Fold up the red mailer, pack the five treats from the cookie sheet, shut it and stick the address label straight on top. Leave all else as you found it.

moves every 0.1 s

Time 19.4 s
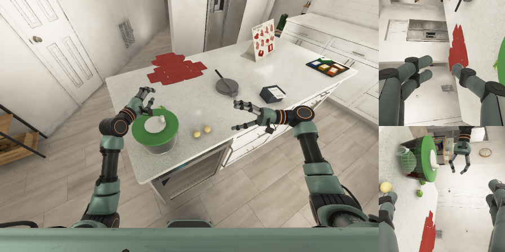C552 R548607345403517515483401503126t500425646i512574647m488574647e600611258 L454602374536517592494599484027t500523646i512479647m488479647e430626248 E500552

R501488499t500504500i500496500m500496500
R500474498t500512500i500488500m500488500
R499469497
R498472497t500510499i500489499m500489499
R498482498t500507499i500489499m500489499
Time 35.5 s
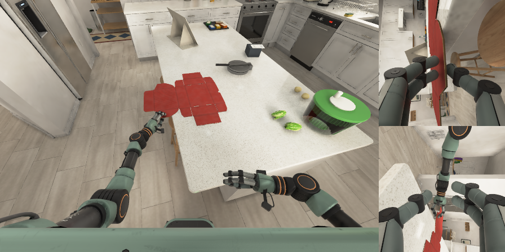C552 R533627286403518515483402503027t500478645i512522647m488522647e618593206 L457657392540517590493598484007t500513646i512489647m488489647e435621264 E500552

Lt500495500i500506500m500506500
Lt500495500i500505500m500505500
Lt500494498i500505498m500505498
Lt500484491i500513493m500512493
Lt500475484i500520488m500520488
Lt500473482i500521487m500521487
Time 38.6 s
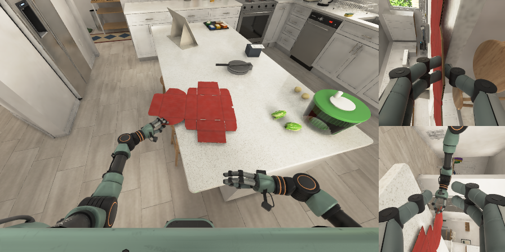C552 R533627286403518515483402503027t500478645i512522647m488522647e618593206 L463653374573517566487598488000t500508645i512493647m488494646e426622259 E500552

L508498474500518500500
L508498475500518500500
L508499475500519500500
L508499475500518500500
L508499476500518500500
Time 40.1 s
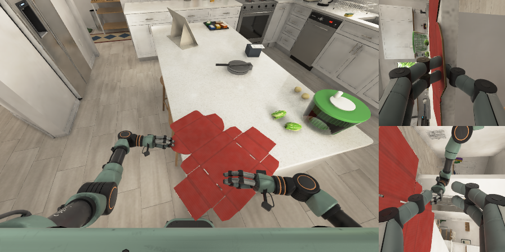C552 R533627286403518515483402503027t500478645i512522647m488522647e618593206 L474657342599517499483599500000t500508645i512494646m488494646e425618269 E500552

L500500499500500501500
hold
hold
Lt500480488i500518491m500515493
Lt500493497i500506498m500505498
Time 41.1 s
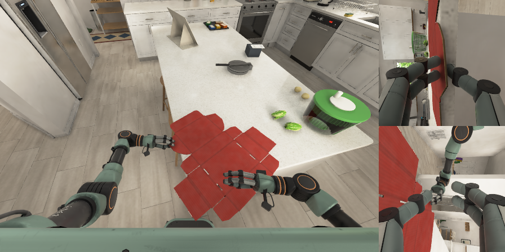C552 R533627286403518515483402503027t500478645i512522647m488522647e618593206 L474657342598518498482598500006t500513645i512490646m488490646e425618269 E500552

Lt500519500i500480500m500480500
Lt500519500i500479500m500479500
Lt500513500
hold
hold
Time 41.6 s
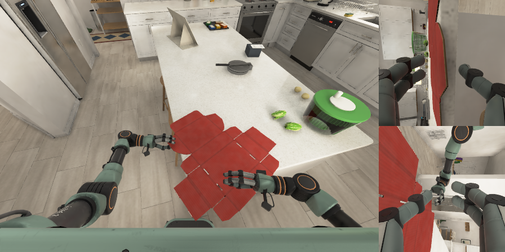C552 R533627286403518515483402503027t500478645i512522647m488522647e618593206 L474657342598518498482598500049t500534646i512467647m488468646e425618269 E500552

hold
hold
L498499500
L490499500
L481499499
L476499499
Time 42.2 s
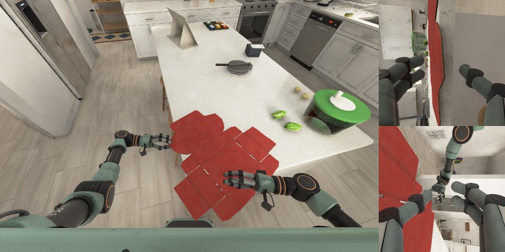C552 R533627286403518515483402503027t500478645i512522647m488522647e618593206 L469657342598518499482598500050t500534646i512467647m488467646e423617270 E500552

L477498499497499500500
L482492500483495500500
L487486501468491500500
L490483503461489500500
L490483505459488500500
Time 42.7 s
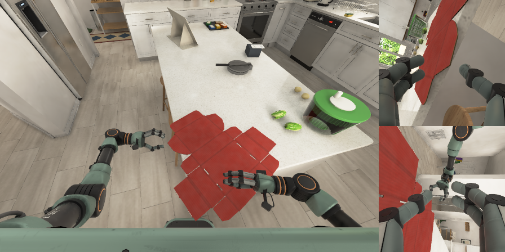C552 R533627286403518515483402503027t500478645i512522647m488522647e618593206 L461651344598519503485586452050t500534646i512467647m488467646e417617267 E500552

L490484507459488499500
L489485509459488498500
L490485510459488497500
L490485511459487497500
L491486511459487497500
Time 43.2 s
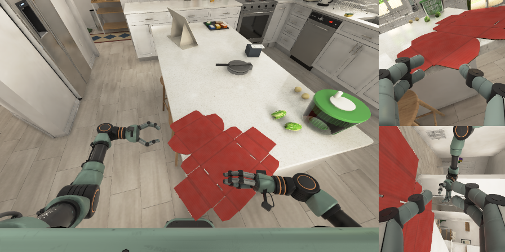C552 R533627286403518515483402503027t500478645i512522647m488522647e618593206 L455644350597521511505528404050t500534646i512467646m488467646e413616266 E500552

L492487511460487496500
L491488512460487495500
L491488513460487495500
L492488514460487494500
L492489514460486493500
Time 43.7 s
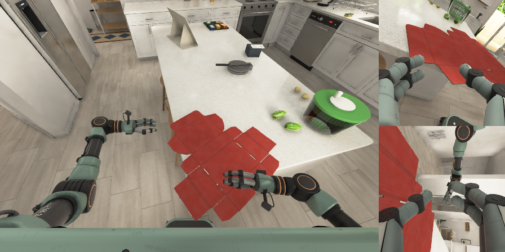C552 R533627286403518515483402503027t500478645i512522647m488522647e618593206 L451638357596523518527454415050t500534646i512467647m488467646e410613269 E500552

L492489514460486493500
L492489514460486493500
L492489515461485492500
L492491514461485491500
L493490515461485490500
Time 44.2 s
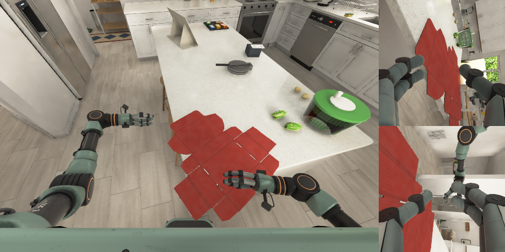C552 R533627286403518515483402503027t500478645i512522647m488522647e618593206 L447633366593525525531407479050t500534646i512467647m488467646e409610273 E500552

L494491514464486491500
L496494508478492494500
L498497502492497498500
hold
L500499499500500500500
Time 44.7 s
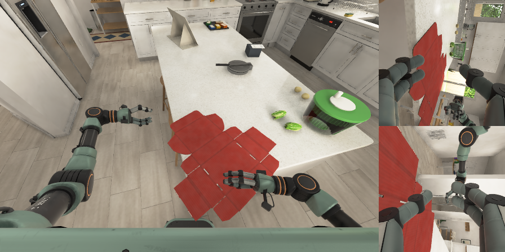C552 R533627286403518515483402503027t500478645i512522647m488522647e618593206 L445631369592526528525403508050t500534646i512467647m488467646e408608276 E500552

hold
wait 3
L501498499
hold
hold
hold
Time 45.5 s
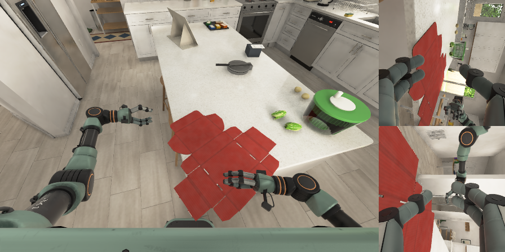C552 R533627286403518515483402503027t500478645i512522647m488522647e618593206 L446631370592526528525403508050t500534646i512467647m488467646e409608276 E500552

B499497501
B497489504
B494476509
B492464513
B489453517
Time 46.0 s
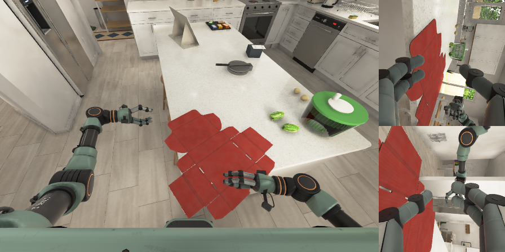C552 R534627285403518515482402503027t500478645i512522647m488522647e618593206 L447631369593526528524403508050t500534646i512467646m488467646e409608276 E500552

B487446519
B486441521
B486438523
B487440522
B487441521
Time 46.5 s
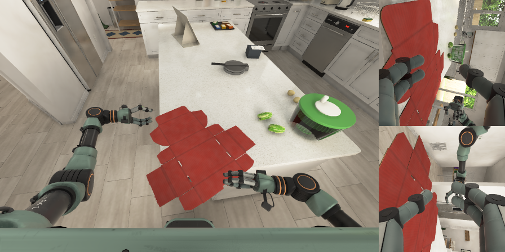C552 R533627286403518515483402503027t500478645i512522647m488522647e615593206 L445631370592526528525403508050t500534646i512467646m488467646e406608278 E500552

B488448519
B489456517
B492465513
B495477508
B498490504
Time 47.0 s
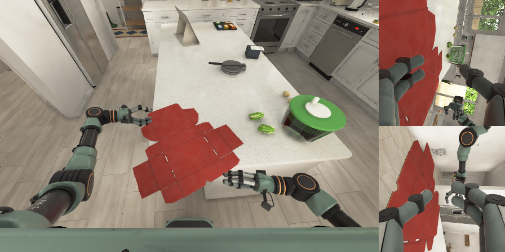C552 R532627286403517515483402503027t500478645i512522647m488522647e616593207 L445630370592526528525404508050t500534646i512467647m488467646e406608277 E500552

hold
hold
hold
hold
hold
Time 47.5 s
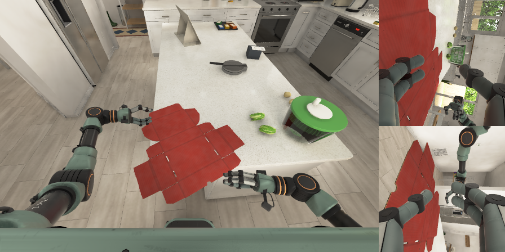C552 R533627285403518515482402503027t500478645i512522647m488522647e619593206 L446631370592526528525403508050t500534646i512467647m488467646e409608276 E500552

hold
hold
hold
hold
R500514498t500502500i500498500m500498500
